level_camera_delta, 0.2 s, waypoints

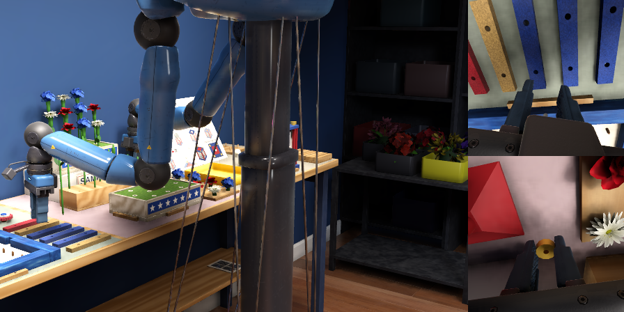R -378 533 2301, -11 98 -16, 82 0 -57, 24. L -530 519 1660, -6 100 1, 59 4 -81, 33. Base. Camera 1425, 0 21 98, 100 0 0

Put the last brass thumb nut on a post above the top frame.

R560430550501501499476 L500500500 B500500500
